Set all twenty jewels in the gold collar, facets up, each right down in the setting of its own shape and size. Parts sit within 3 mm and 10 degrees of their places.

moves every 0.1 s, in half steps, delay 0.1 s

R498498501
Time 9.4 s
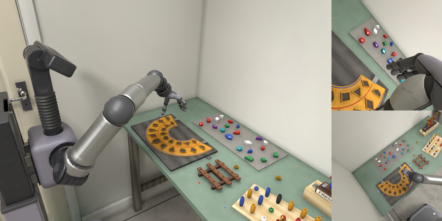C529 R511640501500600500587500550081t513490603i518589604m503590605r489590602e467594417

R498496501
R498490501e500492500
R498480501e500480500
R498468501e500468500
R498458501e500456500
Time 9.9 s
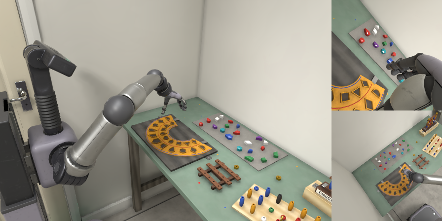C529 R511639501500600500587500550081t513490603i518589604m503590605r489590602e467593417

R498448501e500448500
R498436501e500444500
R498430501e498442501
R498432501e500444500
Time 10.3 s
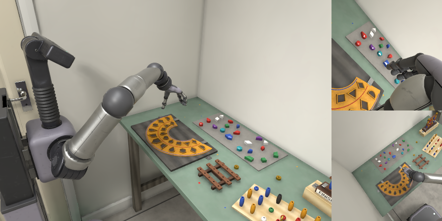C529 R511631501500600500587500550081t513490603i518589604m503590605r489590602e467585417

R498438501e500444500
R498442501e500444500
R498442501e500444500
R498444501e500444500
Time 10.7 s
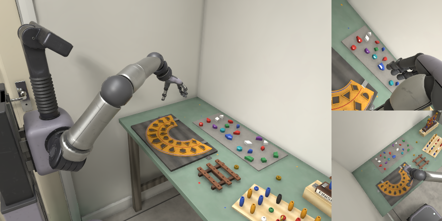C529 R511621501500600500587500550081t513490603i518589604m503590605r489590602e467576417

R498442501e500444500
R498444501e500444500
R498442501e500444500
R499444503e500444500
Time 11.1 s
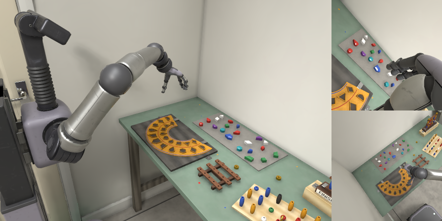C529 R511612501500600500587500550081t513490603i518589604m503590605r489590602e467568417

R499444503e500444500
R499442503e500444500
R498444501e500444500
R498442501e500444500
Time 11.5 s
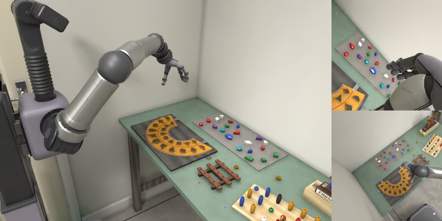C529 R511603501500600500587500550081t513490603i518589604m503590605r489590602e467559417

R496444501e500444500
R498444501e500444500
R498444501e500444500
R498444501e500444500
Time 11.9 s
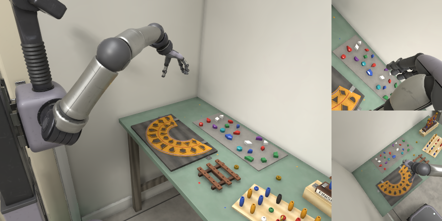C529 R511594501500600500587500550081t513490603i518589604m503590605r489590602e467550417

R498442501e500444500
R496442501e500444500
R496444501e500444500
R498444501e500444500
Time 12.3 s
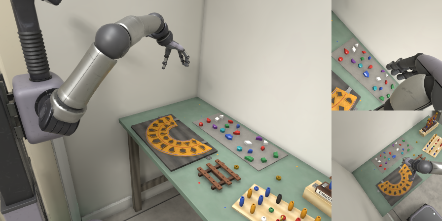C529 R511585501500600500587500550081t513490603i518589604m503590605r489590602e467541417

R498444501e500444500
R498446501e500444500
R498452501e502444499
R498462501e502452499
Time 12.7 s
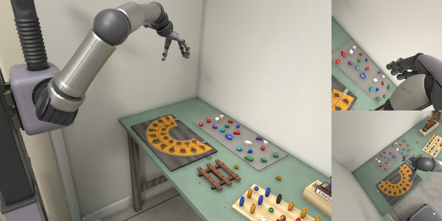C529 R511577501500600500587500550081t513490603i518589604m503590605r489590602e467532417

R498474501e502466499
hold
hold
hold
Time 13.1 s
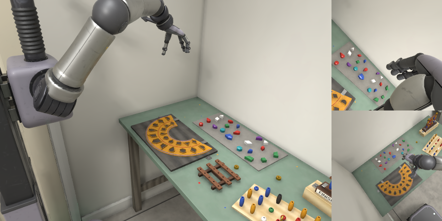C529 R511572501500600500587500550081t513490603i518589604m503590605r489590602e467526417

hold
B501500501
B508498506
B518494514
B530490523
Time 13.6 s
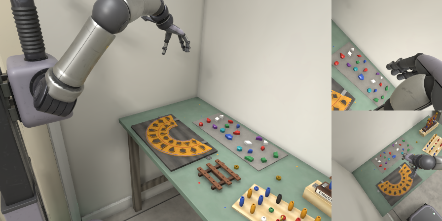C529 R511571502500600500586500550081t513490603i518589604m503590605r489590602e468526418

B541488531
B550486538
B557484544
B562483548
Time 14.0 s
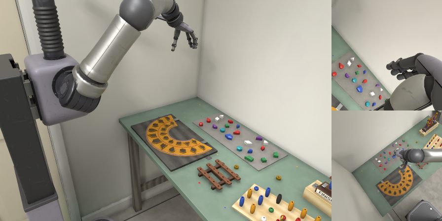C529 R522572516500600500582500558081t513490603i518589604m503590605r489590602e486526429

B564482549
B564483549
B561483547
B557484544
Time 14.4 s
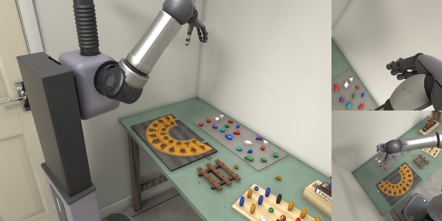C529 R536572543500600500573500569081t513490603i518589604m503590605r489590602e513526451

B550486539
B542488532
B531491524
B519494515
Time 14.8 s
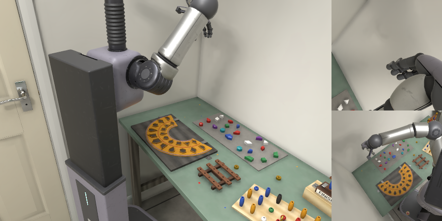C529 R545572566500600500564501577081t513490603i518589604m503590605r489590602e532525471

B508498507
hold
hold
hold
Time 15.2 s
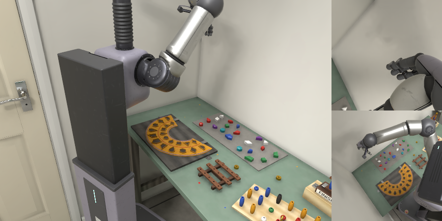C529 R546572571500600500562500579081t513490603i518589604m503590605r489590602e537525476

hold
R501500502
Rr500499500
Ri501500500m501500500r500483501
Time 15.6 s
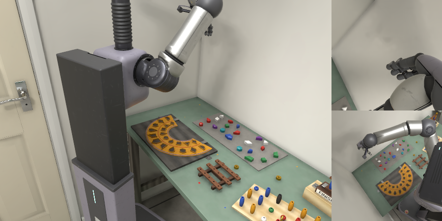C529 R546572571500600500562500579081t513490603i518589604m503590605r489590602e537526477

Ri502500500r501456489
Rm502500500r502447464
Rr502465456
Rr501488467
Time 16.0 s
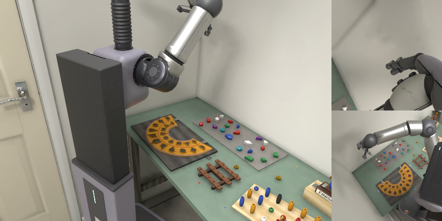C529 R546572571500600500562500579081t513490603i519589604m504590605r490545590e537526476

hold
Rr500500495
R498500501
R500508500
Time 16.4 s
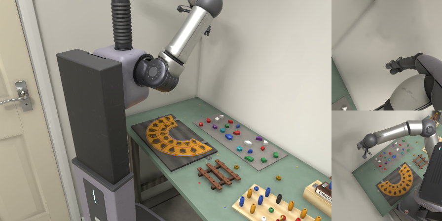C529 R546572571500600500562500579081t513489603i520589604m505590605r491534557e537526476

R506522500
R518550498500504500500
R535578499500506500500t500504501i500494501m500496500
R552608498500508500500t500512501i500485501m500488500
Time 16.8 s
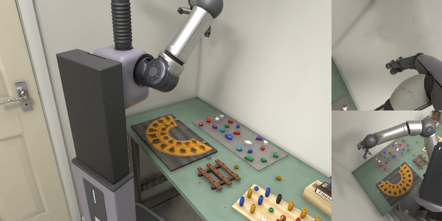C529 R547575571500600500562500578081t513489603i520589604m505590605r491534556e538526477

R565632498500510500500m500488500
R571652498500512500500t500512500i500489500m500488500e529538530
R575664497500512500500t500511500i500489500m500488500e526544540
R575670497500512500500t500513500i500488500m500488500e526554548
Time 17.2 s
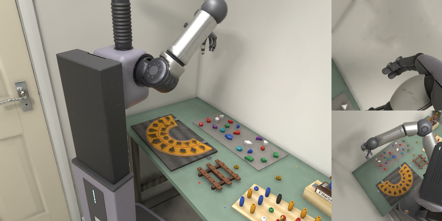C529 R557594570500600500566500575061t513502604i520574605m505577605r491534556e542531479

R575674497499512498500t500512500i500496500m500488500
R577674496499512498500t500504500i500495500m500495500
R577672496501512497500t500503500m500496500
R574666495502512499500i500498500
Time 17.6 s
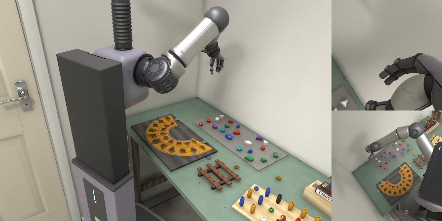C529 R569621570500600499571501570037t513515605i520564606m505563605r491534556e547541488

R572658495502512499500t501512498i500494499m500493498r500500498
R566640495500512500500t500503500i500498500m500498500r500500499
R556620496t500499500i500501500m500501500
R539588498501506497500r500500501
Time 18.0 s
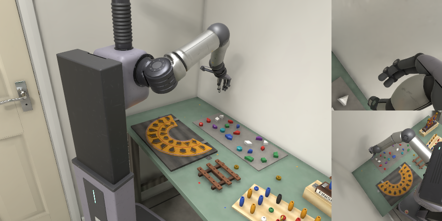C529 R581647569499600500576501565025t513521604i520559605m505558604r491534555e551557496

R523558499501504497500
R511528501t500499500
hold
R500502500
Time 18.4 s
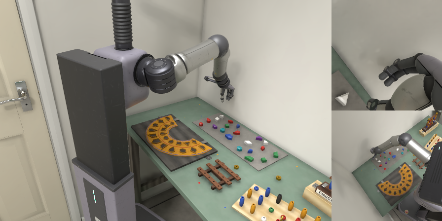C529 R586659569500600500577500563032t513517604i520562605m505561605r491534556e552566499

hold
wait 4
R496496499
hold
hold
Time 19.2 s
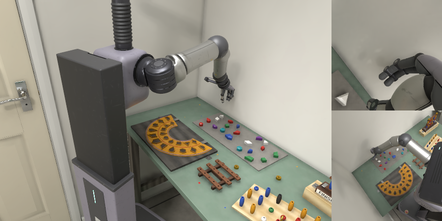C529 R586660569500600500578500563032t513517604i520562605m505561605r491534556e552567500

hold
R496508501
R496520501
R494546502
R492568501
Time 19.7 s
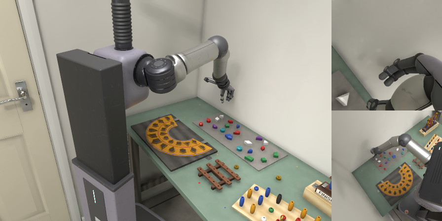C529 R586661569500600500578500563032t513517604i520562605m505561605r491534556e551568500

R488582502500498500500
R489586504
R490572503
R492552502
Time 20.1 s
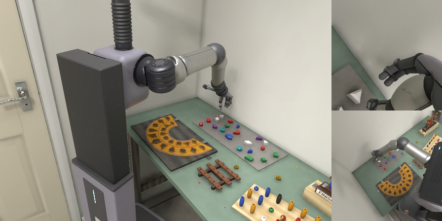C529 R585672570500600500577500563032t513517604i520562605m505561605r491534556e550576503

R496530499
hold
hold
hold
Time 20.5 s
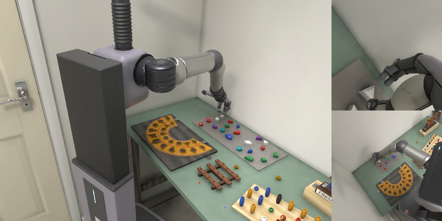C529 R584679570500600500577500564032t513517604i520562605m505561605r491534556e549583504

hold
R498508501
R498516501500498500500
R497526499
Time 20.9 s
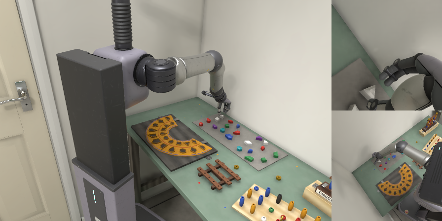C529 R584680570500600500577500564032t513517604i520562605m505561605r491534556e549583504

R497528499t500504500i500496500m500496500
R497524499t500505500i500495500
R498516501i500495500m500495500
Rt500504500i500495500m500495500
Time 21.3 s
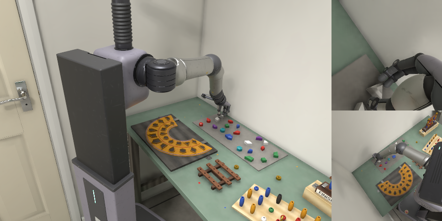C529 R584685570500600500576501564025t513521604i520558605m505558605r491534556e548587505

Rt500503500i500495500m500495500
Rt500504500i500495500m500495500
Ri500495500m500495500
Rt500504500i500495500m500495500
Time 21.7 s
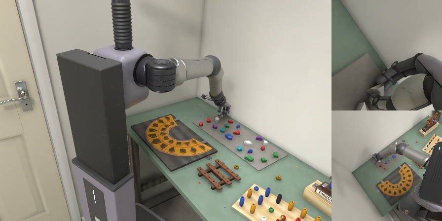C529 R584685570500600500576500564015t513525604i520552606m505552605r491534556e548588505

Rt500504500
Rt500504499i500498499m500499499
Rt500508497i499497498m500497498r500500498
Rt501512496i499495498m500495497
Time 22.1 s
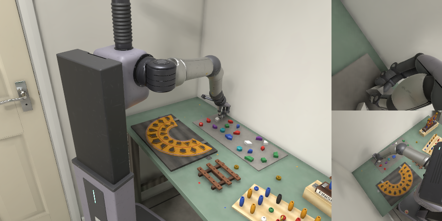C529 R584685570500600500576500564011t513526605i520549605m505550605r491534556e548588505

Rr500500497
Ri499494498m499494498
R497486499i499493498r500500498
R497474499t501511497r500500498
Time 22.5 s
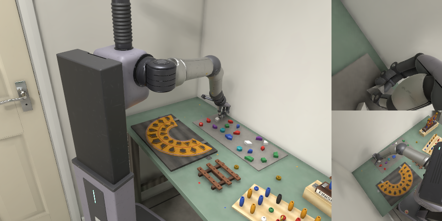C529 R584685570500600500576500564009t513528604i520549605m505549605r491534552e548588505

R492458496502498499500r500500498
R481452494502496499500
R457452485500490500500i498493498m500494498r500501498
R429456475500482500500
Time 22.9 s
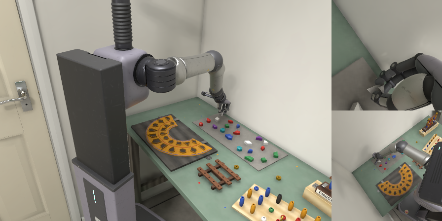C529 R583680569500600500576500565007t513529604i521549605m504548605r491534550e549583504

R395468463498470501500
R372480456500458500500r500501498
R355488451500446500500e531470454
R349494451500434500500e531484454
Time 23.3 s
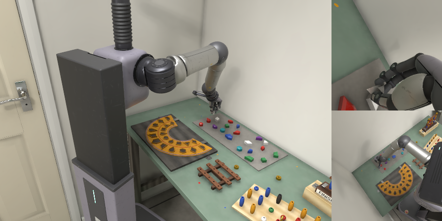C529 R568675564500600500564500577007t513529604i520548606m504548605r491535548e552573500

R347496449500422500500e527494460
R347496449500414500500e522496465
R346498447498404501500
R346498447498394501500
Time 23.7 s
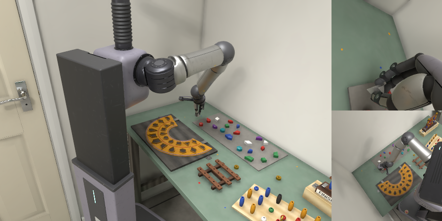C529 R544675556501600500527500596007t513529604i520548606m504548605r491535547e557571493

R348500447498382501500
R350502448498376501500
R359506449498374501500
R376512454496382501500t499511497i498492497m501495497r500501499
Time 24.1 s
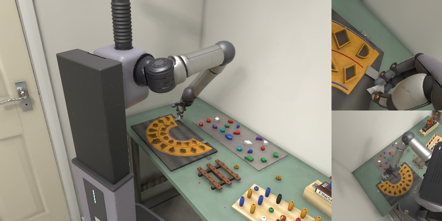C529 R520675548501600500465501594007t513529604i520548606m504548605r491535547e557570493

R404514464496406501500
R435516475498434501500
R464514487498462501500
R483510493
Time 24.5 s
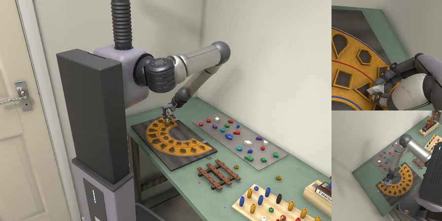C529 R505677542501600499425501566008t512528604i520548605m505548605r491536546e554572498

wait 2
R498500501
hold
Rt501511496i498493497
hold
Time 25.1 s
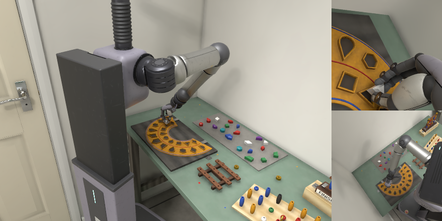C529 R504678542501600499421502562008t512528604i520548605m505548605r491536546e554574499

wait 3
R500500500
hold
hold
R498502501502498499500
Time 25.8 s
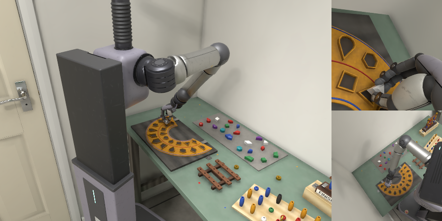C529 R504678542501600499421502562008t512528604i520548605m505548605r491536546e554574499

R498506501
R499510503503496501500
R501514502503496501500t502511496
R500514500
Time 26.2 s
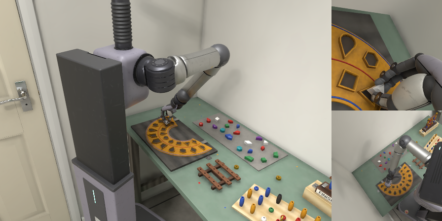C529 R504679542501600500420501561008t512528604i520548605m505548605r491536546e554575498

R500514500
R500514500502498499500
R498514501
R498512501
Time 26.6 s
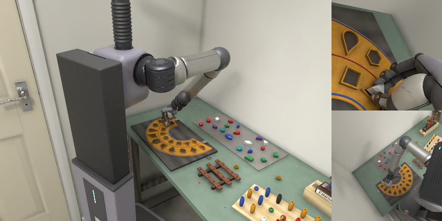C529 R504681542501600501420500559008t513528604i520548605m505548605r491536546e555578498

hold
hold
hold
Rt501509498i499494498m500496498
Rt500503499i499498499m500499499
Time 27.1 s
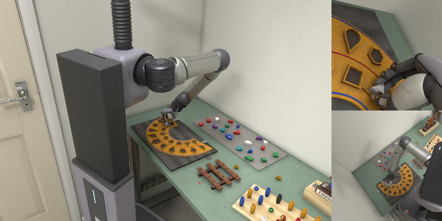C529 R504683542501600501419500559008t513528604i520548605m505548605r491536546e555579498

Rt500499500i500501500m500501500
Rt500498500i500503500m500502500
Rt500497500i500504500m500504500
Rt500496500i500505500m500505500
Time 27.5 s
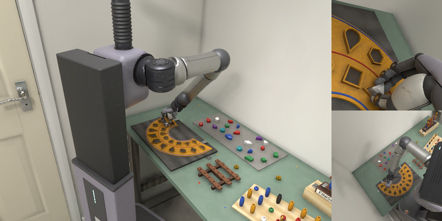C529 R504683542501600501419500559011t513526604i520549605m505549605r491536546e555579498

Rt500495500i500507500m500507500r500499504
Rt500497500i500506500r500497505
R497500499t500499500i499503500m500503500r500498506
Rt500501500r500499505
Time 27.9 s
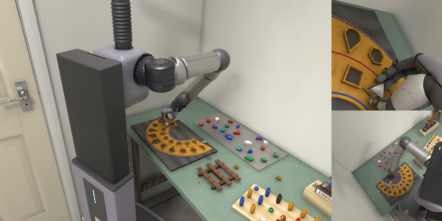C529 R504683542501600501419500559022t513521604i520556605m505556605r491535550e555579498

Rr500500504
R498498501
R498496501
R498488501
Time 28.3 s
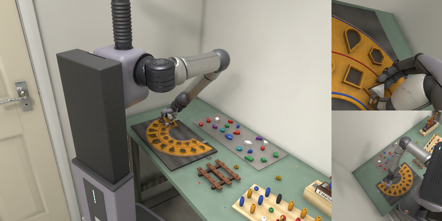C529 R504683542501600501419500559023t513522604i520557605m505557605r491534555e555580498

R500482500
R506472498500506500500
R513466496498516501500t500495500i500504500m500504500
R534466489498542501500
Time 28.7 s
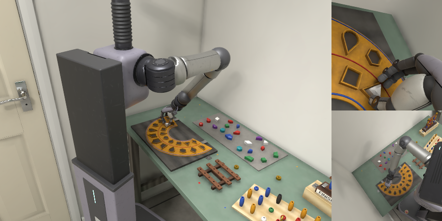C529 R505681542501600501420500560022t513522604i519557605m505557605r491534555e555577497

R558468483500568500500
R587478476500598500500e541480426
R608486469500618500500
R622494462500628500500
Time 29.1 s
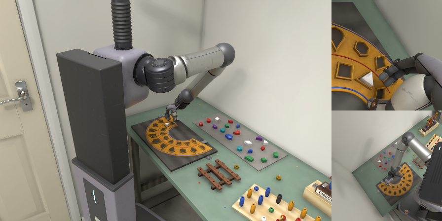C529 R512676540500600501442500581031t513518604i520561605m505561605r491534555e558572491

R628496460499630498500
R628498460499626498500
R629498462499622498500e521518434
R629500462500618500500
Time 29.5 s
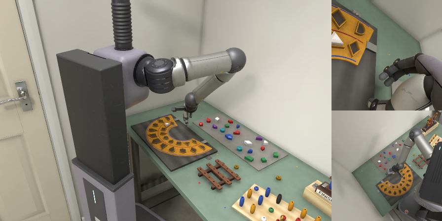C529 R532675534500600500508500600031t513518604i520561605m505561605r491534555e565573477

R630500461500612500500
R630500461500606500500
R629500462499602498500
R629498464499596498500e505506475
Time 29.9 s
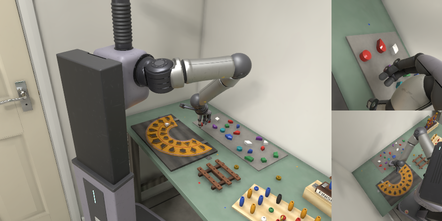C529 R553675528500600500565500576031t513518604i520561605m505561605r491534555e567575469

R629498464499590498500e505508475
R629498464500584500500
R629498464500580500500
R629498462499574498500
